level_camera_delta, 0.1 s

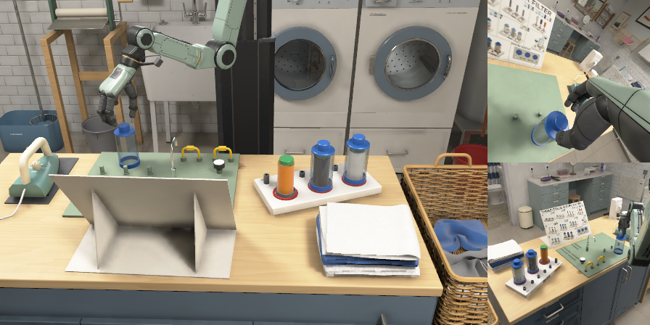R -409 679 1450, 0 100 0, -67 0 -74, 58, tips 19 18 148, 31 94 150, 8 95 150, -13 48 80. Camera 1725, -1 51 86, 100 2 0

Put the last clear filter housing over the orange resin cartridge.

R501507500500500500497t500503500i500498500m500498500r500500500
